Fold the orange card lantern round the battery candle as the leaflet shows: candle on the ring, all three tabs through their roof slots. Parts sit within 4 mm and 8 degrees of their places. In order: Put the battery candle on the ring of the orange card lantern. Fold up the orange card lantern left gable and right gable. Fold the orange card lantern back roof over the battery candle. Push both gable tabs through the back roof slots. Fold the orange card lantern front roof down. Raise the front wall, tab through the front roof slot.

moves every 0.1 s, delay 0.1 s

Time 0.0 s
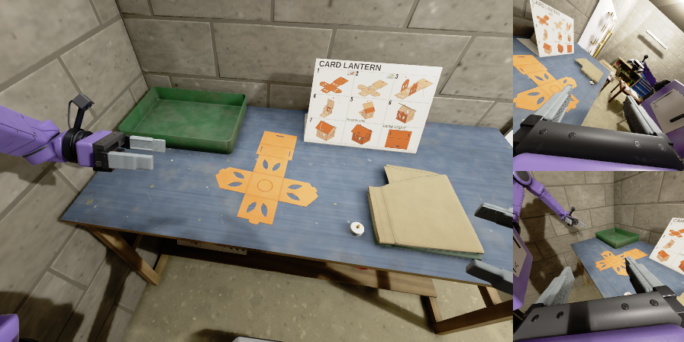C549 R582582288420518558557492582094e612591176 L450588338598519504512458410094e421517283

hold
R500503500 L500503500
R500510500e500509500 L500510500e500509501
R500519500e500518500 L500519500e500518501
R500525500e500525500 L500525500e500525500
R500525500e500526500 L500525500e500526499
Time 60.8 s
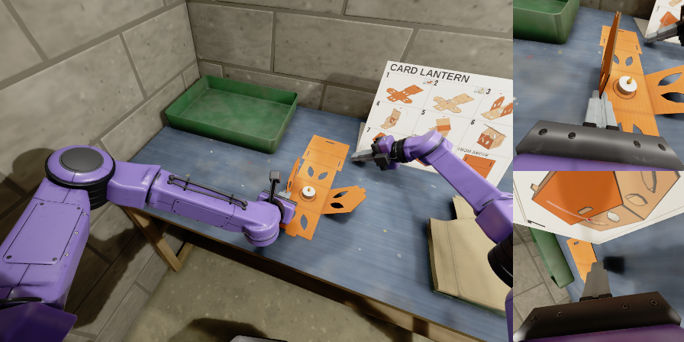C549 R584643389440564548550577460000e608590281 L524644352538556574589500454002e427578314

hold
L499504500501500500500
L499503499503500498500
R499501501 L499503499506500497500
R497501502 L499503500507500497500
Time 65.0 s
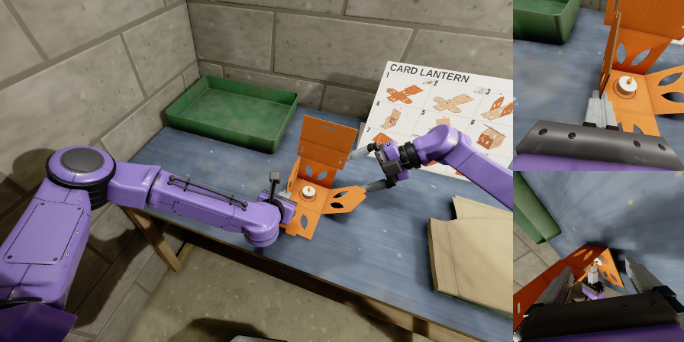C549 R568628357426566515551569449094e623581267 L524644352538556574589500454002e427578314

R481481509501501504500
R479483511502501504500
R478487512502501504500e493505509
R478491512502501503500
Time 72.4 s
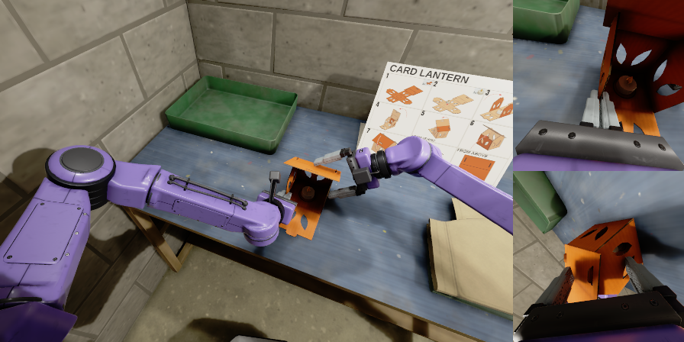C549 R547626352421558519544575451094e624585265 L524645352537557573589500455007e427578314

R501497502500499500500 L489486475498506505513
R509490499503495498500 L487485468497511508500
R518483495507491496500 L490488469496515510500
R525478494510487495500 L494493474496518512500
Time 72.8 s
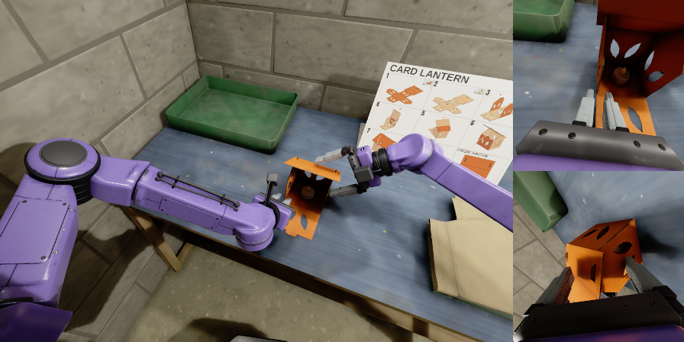C549 R548625352421559517546576454094e623584265 L520641344540561569585504447020e423573313

R525477494512485494493 L497497479495519513495
R516479497513483493500 L498498482495519514500
R506482500513483492490 L498498483495519513497
R498485502513482492500 L498498482495519513500
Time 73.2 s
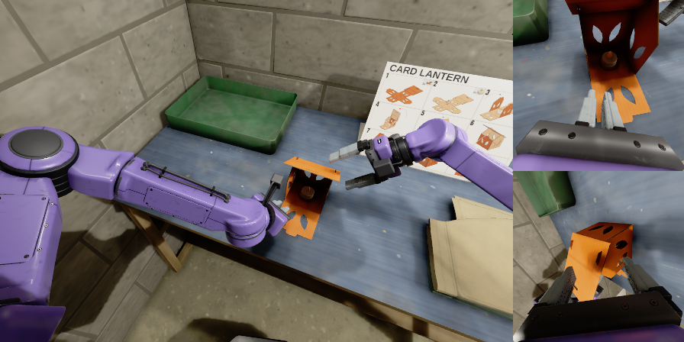C549 R555617350423563512559577474082e625581264 L519640336543571556570513430012e419566312

R495486502513483493495 L497499482495519513500
R494487502513483493500 L497499483495519513500
R495487502514483493496 L498499483495519513496
R495486502514483493500 L498498483495519513500
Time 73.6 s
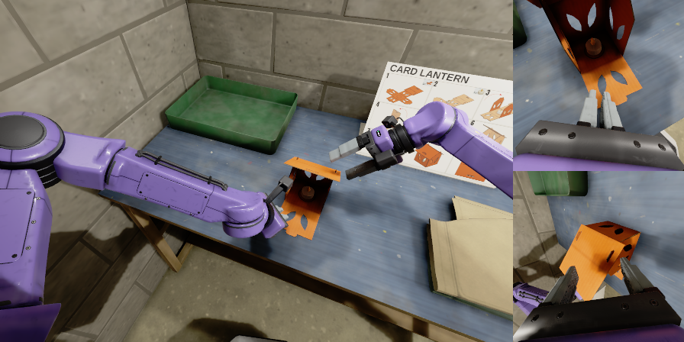C549 R554612351427568507568573499073e623577268 L518639330542580542549519415006e419559310

R495486502514483493496 L498499484496519513500
R495486503513483492500 L498500485496519513500
R494487503513483492496 L500502486495519513494
R493488503513483493500 L502503488495519513500
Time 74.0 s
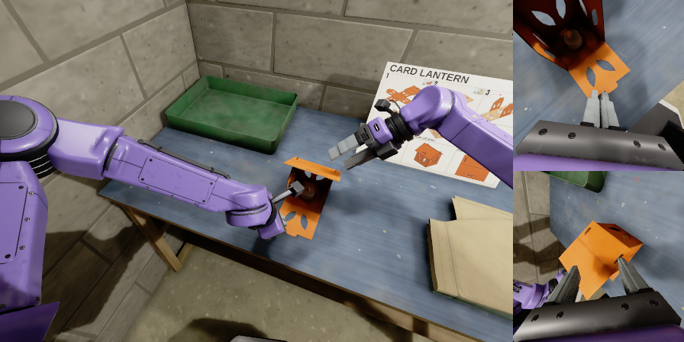C549 R552607352432574504572565525065e620574271 L517639325537588529526520405000e422552309

R491491503513483493496 L504504490495519513500
R489495502513483493500 L505505491495519513500
R486498502514483492500 L506505492495519513500
R484501501514483492500 L506505492496519513500
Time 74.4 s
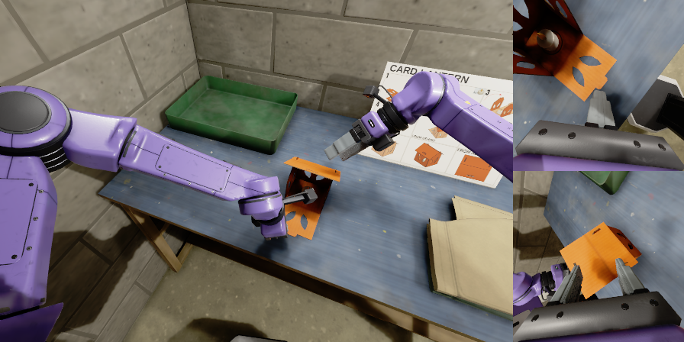C549 R549605353438579503569553549061e617571275 L519640321528595516501517401000e428549309

R483502501514483493497 L506505492496519513500
R483502501513483493500 L505506493496519513500
R483502501513483493500 L505507493495518513500
R483502502513483493500 L505511494496518513500
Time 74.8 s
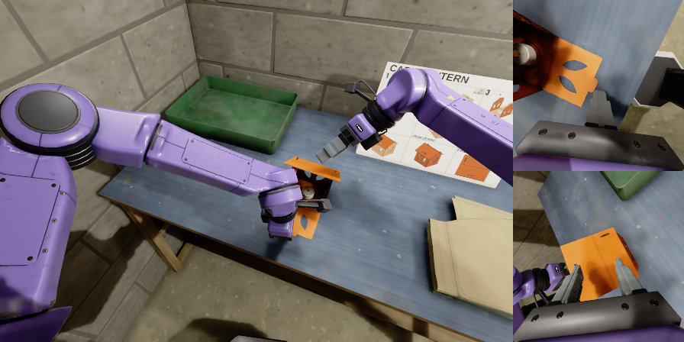C549 R543605353445583504561537570058e614569278 L520642319515599507476510403000e437549310

R484502502513483493500 L504514495496516512500
R485501502512485494500 L502516496497513509500
R488502501510488495497 L501515498498510507500
R492507501507492496497 L500511499499506504500
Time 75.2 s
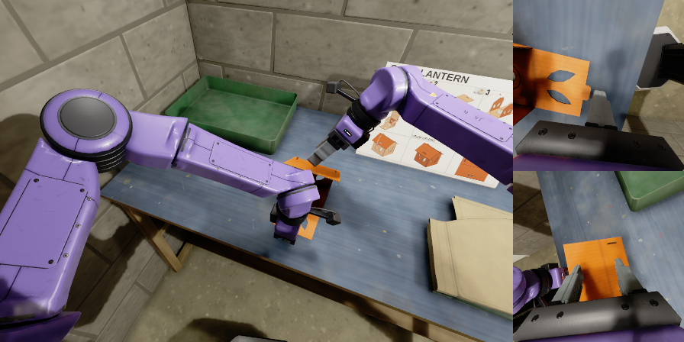C549 R538606354451587506548521585058e611567280 L522647317502600500459501409000e446551311

R496514500503496498497
R499518500501499499497
R500520500500500500497
R501519501
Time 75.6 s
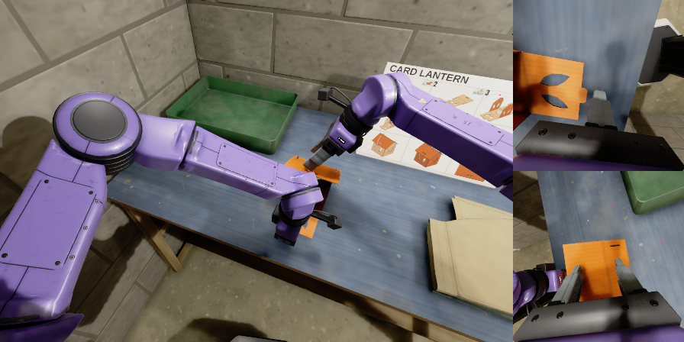C549 R537610354453588508544516588058e611568281 L522648317500600500455500411000e449552311

R501517501
R501515501
R500513501
R500510501
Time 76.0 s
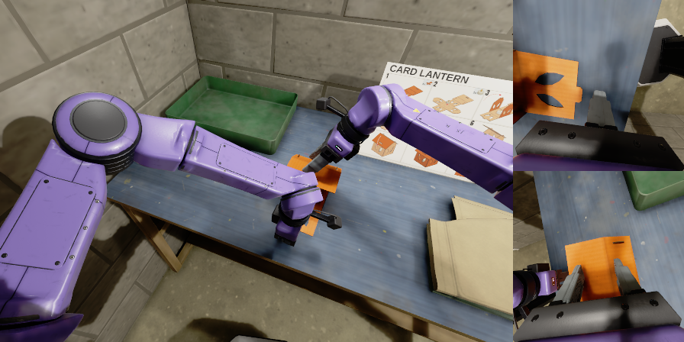C549 R537615354453588508544516588056e611570281 L522648317500600500455500411000e449552311

R500511501
R500511501
hold
hold
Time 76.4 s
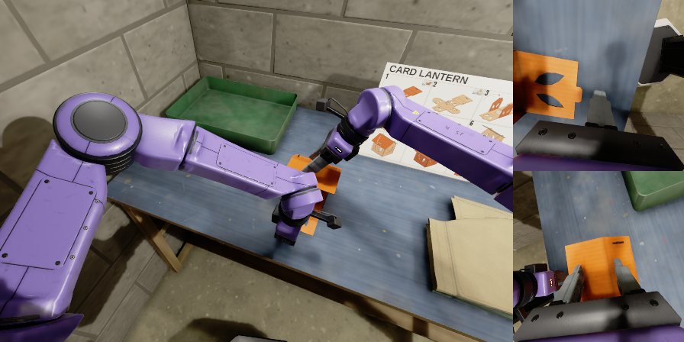C549 R537616355453588509544514589055e611571282 L522648318500600500455500411000e449553312

R499504500500500499500
R499499500501500499500
R499498501503500498500
R499497502503500498503
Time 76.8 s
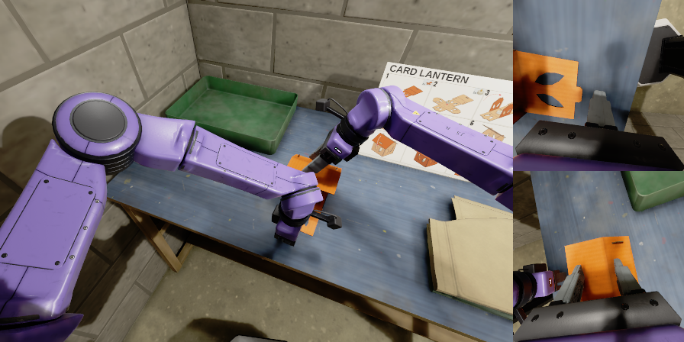C549 R537616354454588510544513589055e611570281 L522648317500600500455500411000e449552311

R500499503500500500500
R501502504496500502504
R502504505493500504500
R502504505492500504506
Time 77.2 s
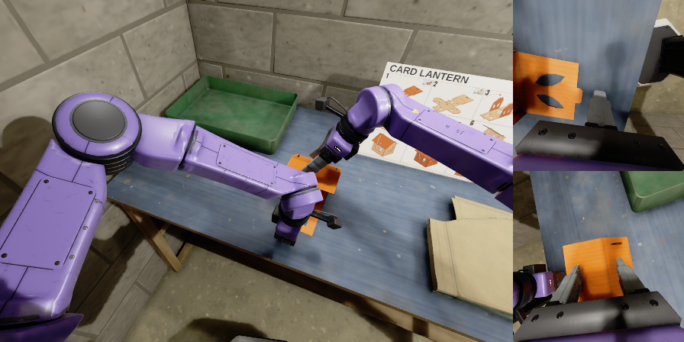C549 R537615355454588510544514589062e611570281 L522648317500600500455500411000e449552311

R502504503493500504500
R501505501494500503503
R500506501
R500506501499500500500
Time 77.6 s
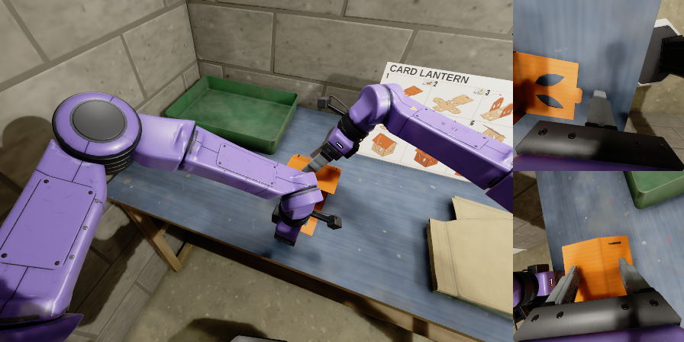C549 R537617356450586502543523587071e609571283 L522648317500600500455500411000e449552311

R501505502502500499500
R501505502503500498500
R501505503504500498497
R502505504504500498492
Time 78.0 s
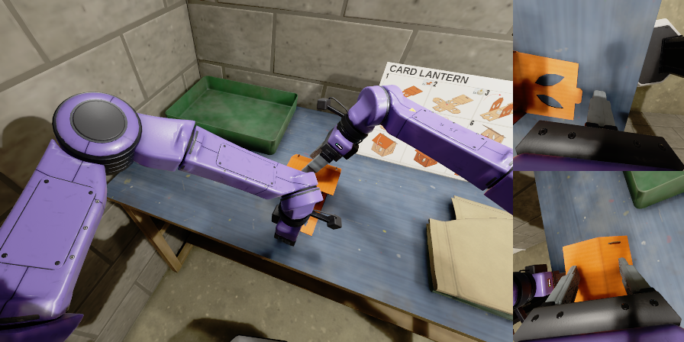C549 R537617356451587504544521588072e609571283 L522648317500600500455500411000e449552311

R502505504503500498500
R502504503503500498500
hold
hold
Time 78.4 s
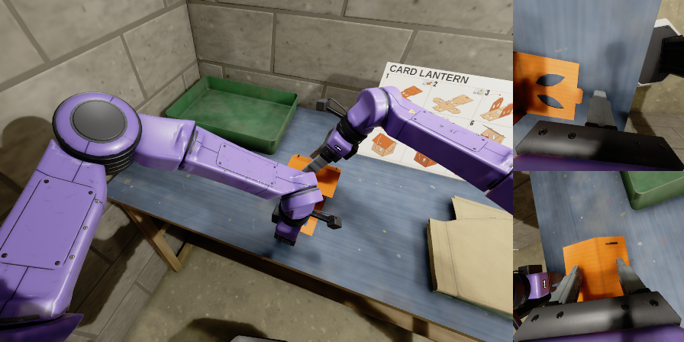C549 R538618357453588507544517588064e609571283 L522648317500600500455500411000e449552311

hold
R501502502500500500492
hold
hold
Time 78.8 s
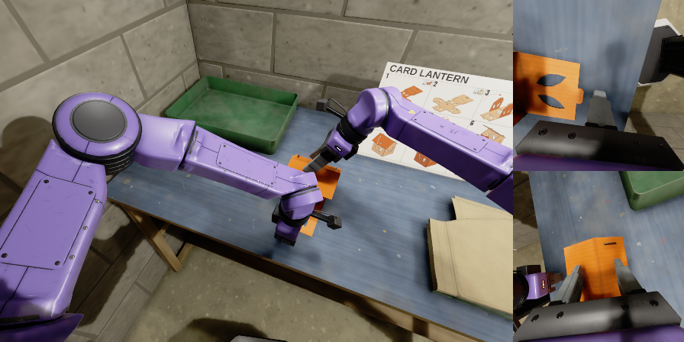C549 R538618357453588508544516588057e609571283 L522648317500600500455500411000e449552311

hold
R500503501 L501501502
L502500504
L504500507
L505501510
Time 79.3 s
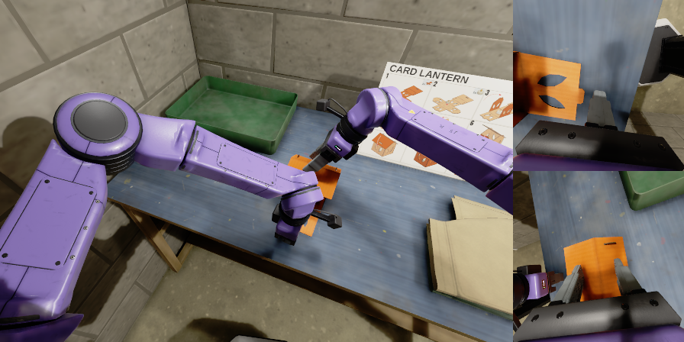C549 R538618357453588508544516588056e609571283 L522648318500600500455500411000e449553311

L505501510
L504501509
L503501508
L503501506
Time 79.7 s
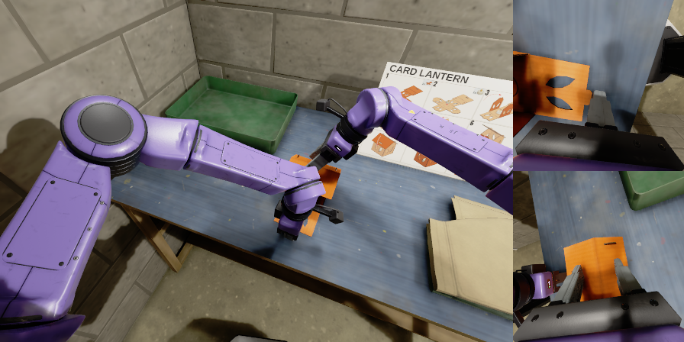C549 R538618357453588508544516589056e609571283 L524648321500600500455500411000e450554312

L502501504
hold
L501499503
L501495504
L501490504501500499500
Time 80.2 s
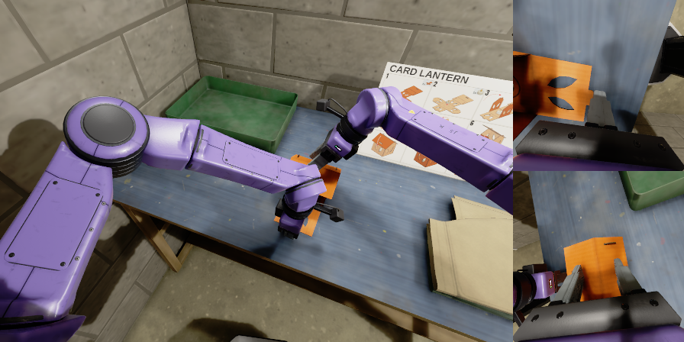C549 R538618358453588508544516589056e609571283 L524648321500600499455499411000e451554312

R500503500 L501486504503500498500
L502483504507500497500
L503481506510500495500
L504479508514500493500
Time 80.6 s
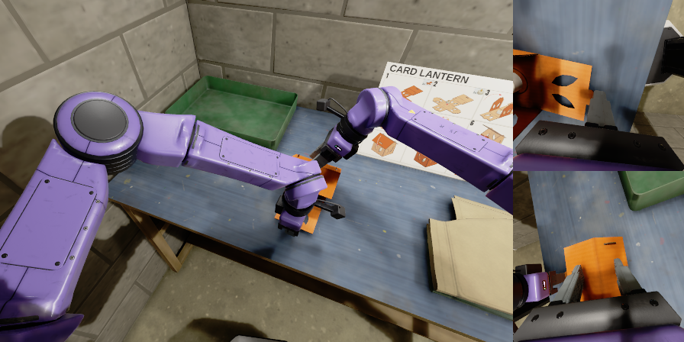C549 R538618358453588508544516589056e609571283 L524644322501600502455502411000e450551311

L505479511517500492500
L506480514519500491500
L507482517520500490500
L509484520521500489500
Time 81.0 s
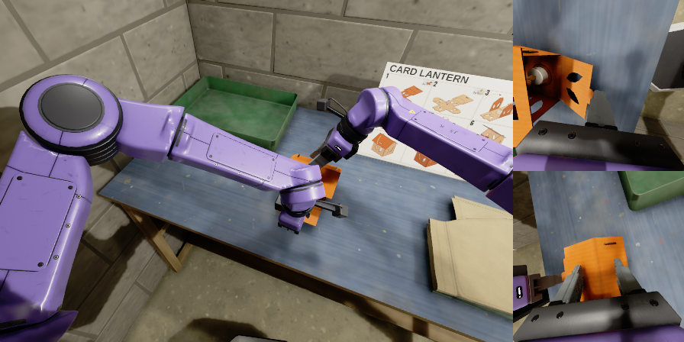C549 R538618358453588508544515589056e609571283 L526637325509598520456522413000e447545309

L510488523522500489500
L511493524522500489500
L511498524521500489500
L511503523521500489500
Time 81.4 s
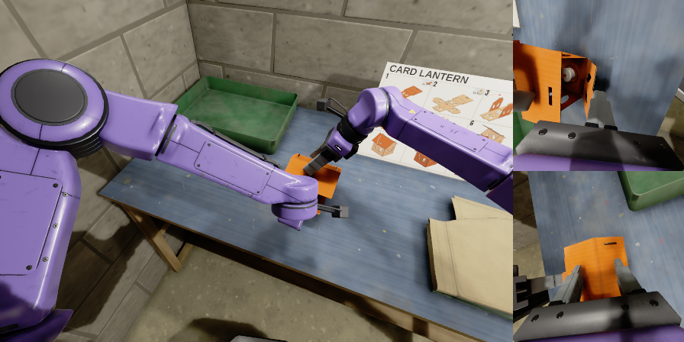C549 R538618358453588508544515589056e609571283 L529633331521588543461548422000e446540306

L510506521521500490500
R499504499500500499500 L510510518520500490500
R499504499502500499500 L508509515519500490500
R499504499503500499500 L506509511518500491500
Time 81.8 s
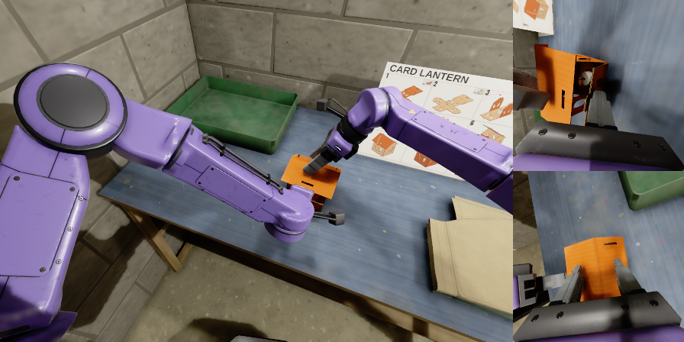C549 R538618358453588508544515589056e609571283 L532634339531571563468570436000e451541306

R499504499503500499500 L505508509516500492500
R499504499502500499500 L504506507513500493500
R499504499501500499500 L504504506509500495500
hold
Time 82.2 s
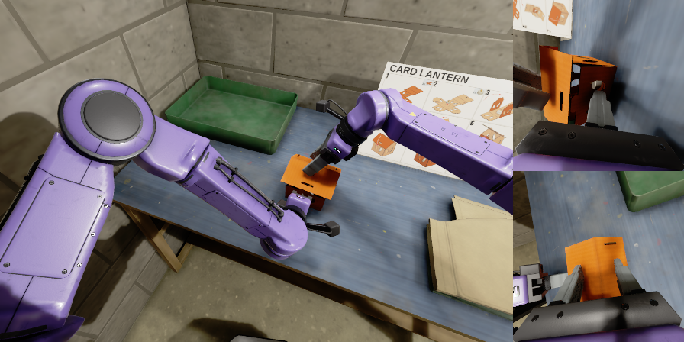C549 R538619358454588512544511589056e610571282 L534637342537555575476584451000e456546307

R499503499500500499500
hold
hold
hold
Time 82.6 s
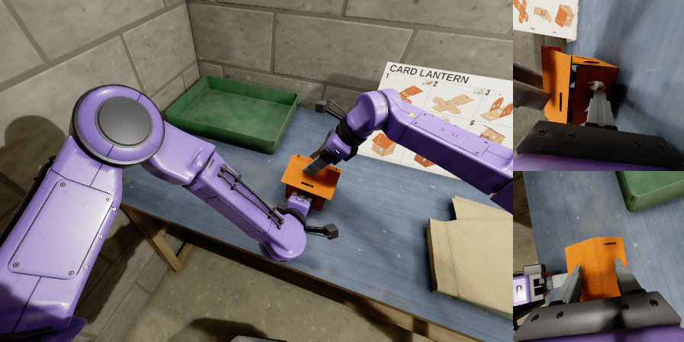C549 R538619357455588513544510589056e610571282 L535637343538550577478586455000e458547307

L500500502
R500503499500500500500 L501500504
R499503499503500499500
R499504499506500497500 L501500503
R499505499508500496500 L501500502
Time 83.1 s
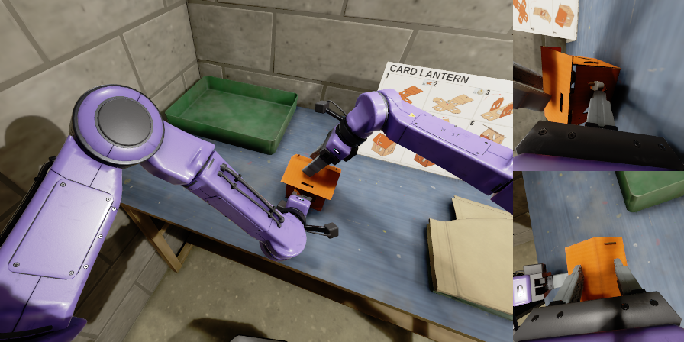C549 R538619357455588514544509589056e611571281 L535637343538551577478586455000e458547307

R499505499508500496500
R499505499507500496500
R499504499506500497500 L501500502
R499504499505500497500
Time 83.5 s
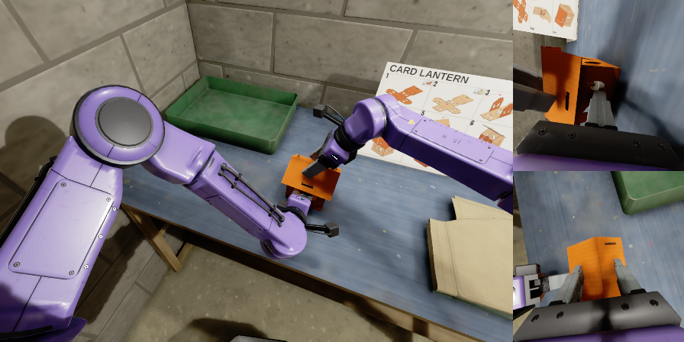C549 R538619357459589522545498589056e613571280 L535637344538551577478586454000e458547308

R499504499505500497500e503503497
R500505499506500497500 L501500502
R500505500506500497500
R500505500505500497500
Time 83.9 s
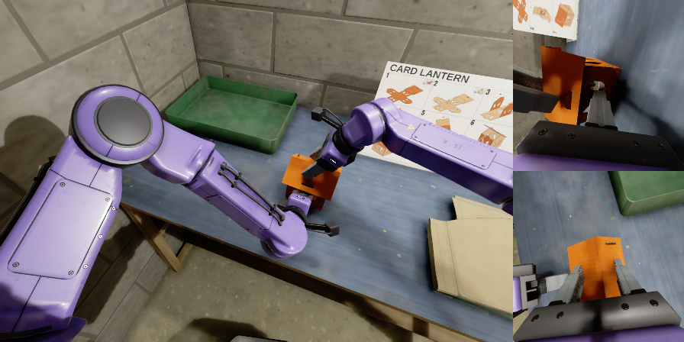C549 R538619357463588528545491589056e614570279 L535637344538551577478586454000e458547307

hold
hold
hold
R500506501502500499500
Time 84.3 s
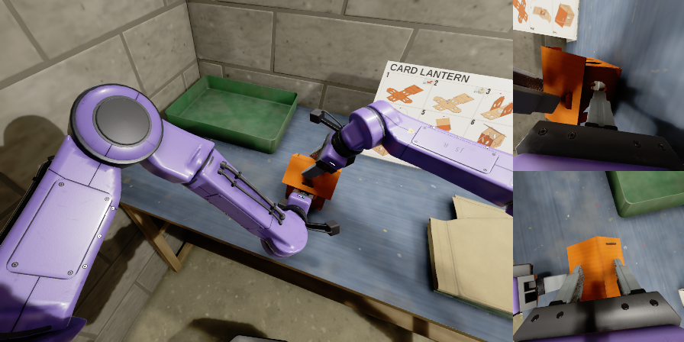C549 R538619357465588532545486588056e614570278 L535636344538551577478586454000e458547308

R500506501503500498500
R500506501504500498500
R500507501503500498500
R501507501502500498500
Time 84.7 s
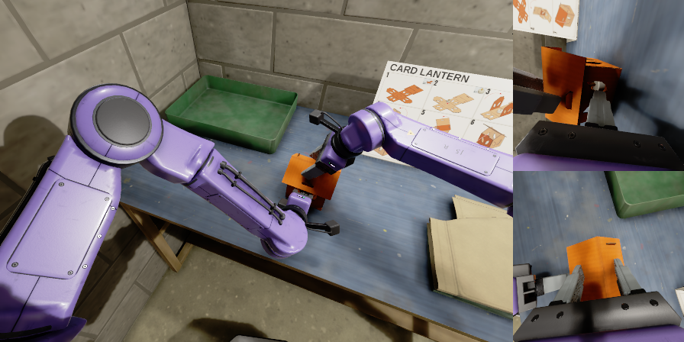C549 R538619357466587535544483588056e615570278 L535636344538551577478586455000e458547308

hold
hold
L500501502
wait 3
L494499490
R501506501 L486497479e499487496
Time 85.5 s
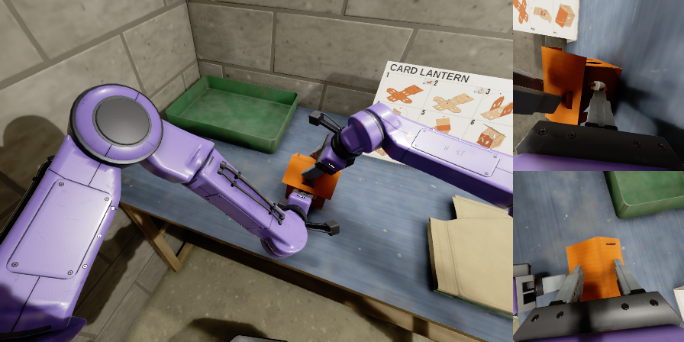C549 R538619357466587536544481588056e615569278 L535636345538550577478586455000e458547308

R501503501 L473492475499500501500
R501497501 L463488482497500502516
R502485500 L456484494496500502500
R505473497501500499505 L455482504495500502540
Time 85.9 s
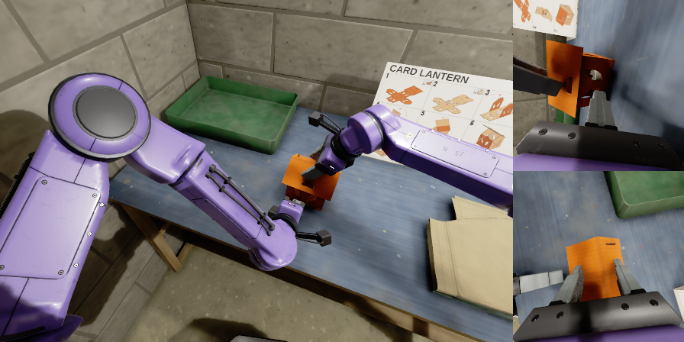C549 R538619357466587535544482588056e615570278 L528635337538552577477586454006e454542306

R515467489 L458483508496500502534
R526470481501500500510 L465485508496500502537
R537478475e526500467 L478491505
R542486471500500500509e528503461 L490496503499500501514
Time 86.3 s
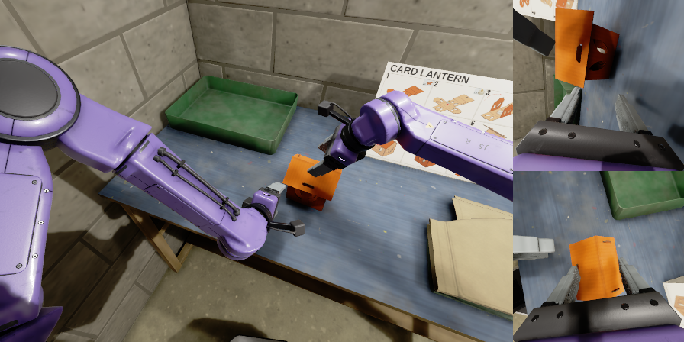C549 R542610354467587536544480588071e619566273 L513629339537556574475583450080e438535303

R544491470
R542492470499500500514 L500500500
R537493473
R530494478
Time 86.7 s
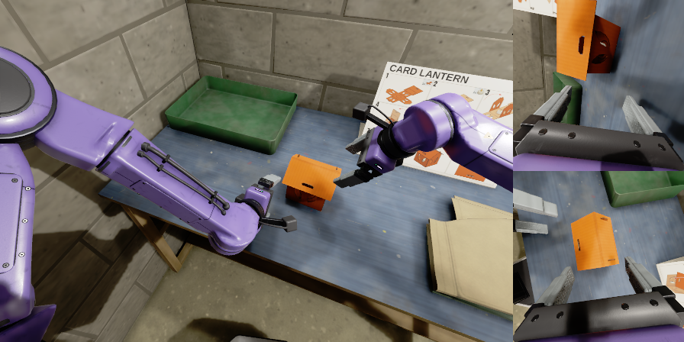C549 R556606344467587537544480587094e627567259 L510628340537557573474582449094e434534302

R520497486
R510499493
hold
hold
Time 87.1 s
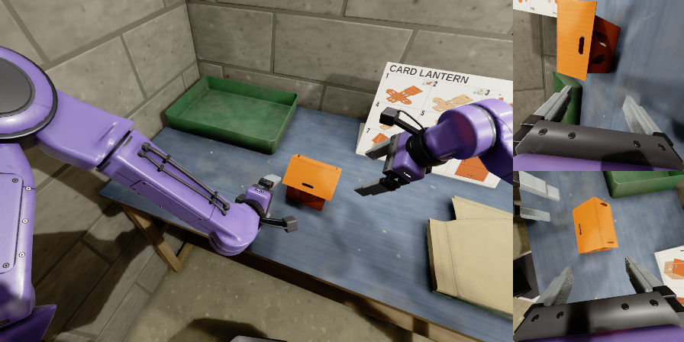C549 R564604338467587536544481587094e631568250 L511628339537557573474582449094e434534302

hold
hold
hold
hold
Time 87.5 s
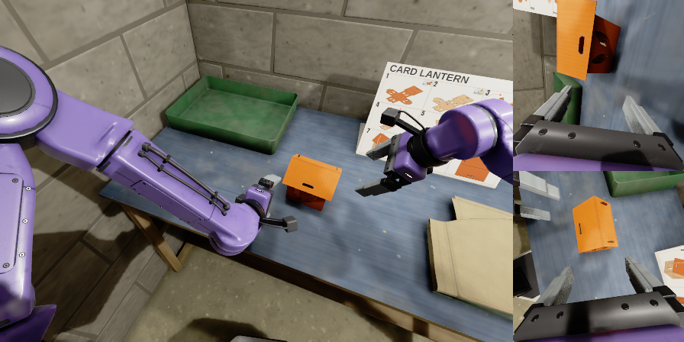C549 R564604338467587536544481588094e631568250 L511628339537557573474582449094e435534302

hold
hold
hold
hold
